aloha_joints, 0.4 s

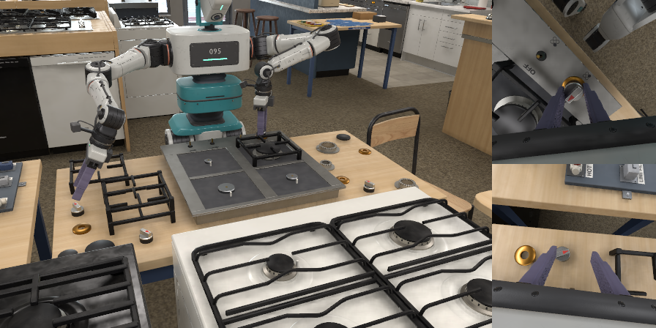R joints 86 47 -97 55 63 -86 -76, 565 -563 870, -1 -50 -87, -100 4 -1, 71. L joints 109 41 -118 134 90 -69 146, 306 149 870, 0 0 -100, -83 56 0, 37. Torso joints 339. Base. Camera 1798 -459 1529, -84 30 -45, 33 94 2
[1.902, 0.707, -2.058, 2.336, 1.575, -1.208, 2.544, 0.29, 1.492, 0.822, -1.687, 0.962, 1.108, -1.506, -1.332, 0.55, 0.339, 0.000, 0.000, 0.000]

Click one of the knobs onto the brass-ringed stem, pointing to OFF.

[1.912, 0.714, -2.049, 2.341, 1.590, -1.220, 2.542, 0.21, 1.496, 0.824, -1.686, 0.966, 1.108, -1.509, -1.331, 0.55, 0.338, 0.000, 0.000, 0.000]
